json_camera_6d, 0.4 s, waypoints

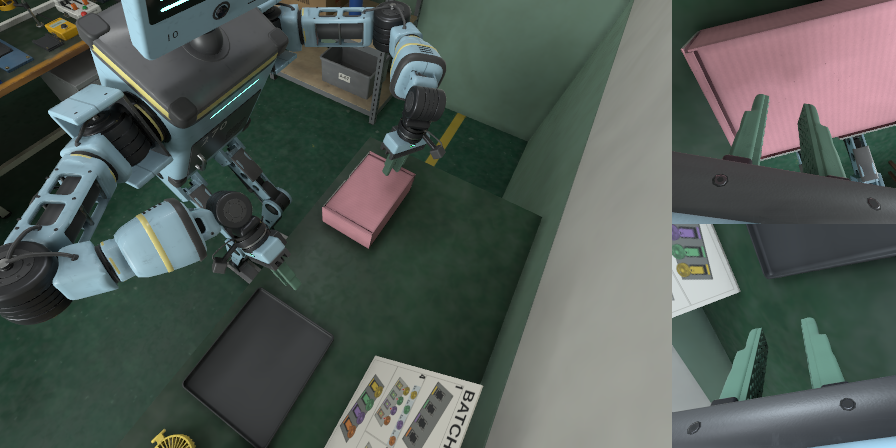R -100 125 716, 49 73 47, -61 -9 79, 30. L 152 -150 889, -20 54 81, -83 34 -44, 26. Base. Camera 1596, 2 -51 -86
{"right": {"position": [-0.100, 0.125, 0.716], "rotation": [-0.620, 0.673, -0.405, -0.611, -0.089, 0.787], "gripper": 0.030}, "left": {"position": [0.152, -0.150, 0.889], "rotation": [0.516, 0.767, -0.382, -0.832, 0.341, -0.437], "gripper": 0.026}, "base": [0.000, 0.000, 0.000]}

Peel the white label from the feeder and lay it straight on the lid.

{"right": {"position": [-0.146, 0.203, 0.675], "rotation": [-0.624, 0.670, -0.401, -0.564, -0.031, 0.825], "gripper": 0.030}, "left": {"position": [0.183, -0.163, 0.889], "rotation": [0.421, 0.816, -0.396, -0.906, 0.354, -0.233], "gripper": 0.030}, "base": [0.000, 0.000, 0.000]}
